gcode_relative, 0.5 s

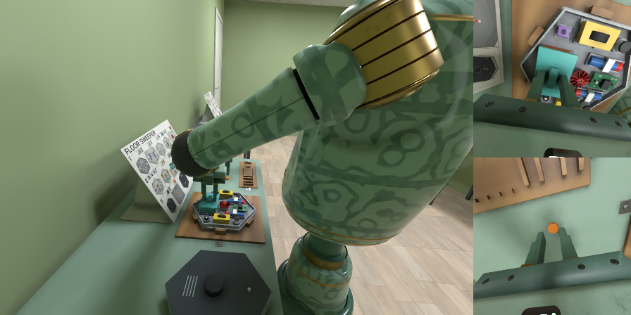R 462 -306 43, 0 0 -100, -35 94 0, 26. L 404 -23 73, 0 0 -100, -94 -34 0, 27. Base. Camera 81 569 512, 33 -86 -38, -92 -38 6

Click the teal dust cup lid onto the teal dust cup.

T2 G91 G1 X-3.7 Y3.2 Z13.1 A0.0 B0.0 C0.0 S36.7
